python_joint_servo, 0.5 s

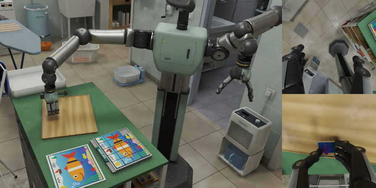R joints 102 74 -126 66 -74 8 46, 420 -678 61, -10 -7 -99, 79 60 -12, 32, tips 0 -26 145, 23 24 147, 0 24 147, -23 24 147. L joints -20 139 37 113 -75 44 -126, 454 303 382, 0 0 -100, 0 -100 0, 126, tips 0 76 145, 23 -74 147, 0 -74 147, -23 -74 147. Torso joints 819. Base. Camera 1637 47 1003, -85 -14 -51, -20 98 7
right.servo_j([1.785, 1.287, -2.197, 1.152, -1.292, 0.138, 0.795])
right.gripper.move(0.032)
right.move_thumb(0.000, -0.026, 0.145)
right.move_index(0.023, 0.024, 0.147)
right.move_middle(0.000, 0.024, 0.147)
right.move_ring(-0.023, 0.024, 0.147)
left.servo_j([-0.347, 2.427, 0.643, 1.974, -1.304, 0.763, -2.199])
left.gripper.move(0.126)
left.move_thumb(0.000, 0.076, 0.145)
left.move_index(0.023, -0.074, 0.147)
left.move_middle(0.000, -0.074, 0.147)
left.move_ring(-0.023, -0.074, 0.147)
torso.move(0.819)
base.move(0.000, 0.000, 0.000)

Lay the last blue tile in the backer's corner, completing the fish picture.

right.servo_j([1.883, 1.418, -2.159, 1.711, -1.297, -0.087, 0.307])
right.gripper.move(0.018)
right.move_thumb(0.000, -0.012, 0.140)
right.move_index(0.023, 0.016, 0.145)
right.move_middle(0.000, 0.016, 0.145)
right.move_ring(-0.023, 0.017, 0.145)
left.servo_j([-0.350, 2.428, 0.643, 1.973, -1.303, 0.762, -2.197])
